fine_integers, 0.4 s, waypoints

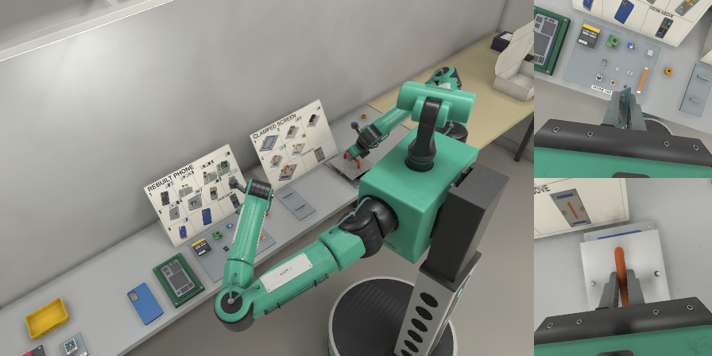R 478 -296 75, 44 -7 -89, -17 -99 0, 13. L 486 330 235, 41 0 -91, -1 -100 -1, 11. Base. Camera -288 865 1357, 54 -45 -71, -71 -70 -9
47828,-29551,7547,30104,-2577,7113,1329,48557,32958,23537,-30685,164,-6598,1136,0,0,0

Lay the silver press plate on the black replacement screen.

47763,-29516,6802,30095,-2572,7156,34,48525,32972,23580,-30680,166,-6602,984,-3,-10,1
